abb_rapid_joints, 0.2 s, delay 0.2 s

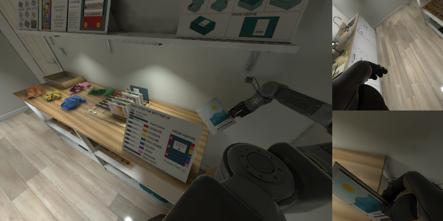R joints 85 130 -90 94 108 -65 53, 154 -653 201, 38 58 -72, 22 -81 -54, 0, tips 16 40 124, 24 55 126, 7 55 125, -10 43 56, -22 42 51. L joints 100 93 -61 141 83 -106 70, 276 380 343, 0 0 -100, -87 -50 0, 96, tips 15 12 123, 21 -106 124, 4 -106 125, -13 -107 122, -28 -104 102. Torso joints 375. Base. Head -43 39. Camera 51 -60 619, 57 -53 -62, -68 -73 0
T_ROB_R: MoveAbsJ [85.1,130.3,-90.0,94.4,107.8,-64.7,53.2], vmax, fine, tool0;
T_ROB_R: g_MoveTo 0.1;
T_ROB_R: Set_thumb [15.7,39.6,124.3];
T_ROB_R: Set_index [23.7,54.6,126.1];
T_ROB_R: Set_middle [6.9,54.8,125.1];
T_ROB_R: Set_ring [-10.4,42.8,56.1];
T_ROB_R: Set_little [-22.1,42.1,50.8];
T_ROB_L: MoveAbsJ [100.4,93.4,-61.3,140.6,83.2,-105.6,70.5], vmax, fine, tool0;
T_ROB_L: g_MoveTo 96.0;
T_ROB_L: Set_thumb [15.1,12.0,123.1];
T_ROB_L: Set_index [21.1,-105.7,124.2];
T_ROB_L: Set_middle [4.0,-106.2,125.3];
T_ROB_L: Set_ring [-12.5,-106.9,121.5];
T_ROB_L: Set_little [-28.1,-104.4,102.2];
Set_torso [374.6];
Set_base [0.0,0.0,0.0];
Set_head [-43.2,38.5];

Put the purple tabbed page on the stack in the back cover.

T_ROB_R: MoveAbsJ [81.3,124.7,-90.2,98.6,107.0,-61.2,72.5], vmax, fine, tool0;
T_ROB_R: g_MoveTo 0.0;
T_ROB_R: Set_thumb [18.4,59.6,116.3];
T_ROB_R: Set_index [21.1,43.0,121.6];
T_ROB_R: Set_middle [5.5,46.9,120.5];
T_ROB_R: Set_ring [-10.6,43.1,56.0];
T_ROB_R: Set_little [-21.4,41.3,51.5];
Set_base [0.1,0.0,0.0];
Set_head [-43.0,38.5];
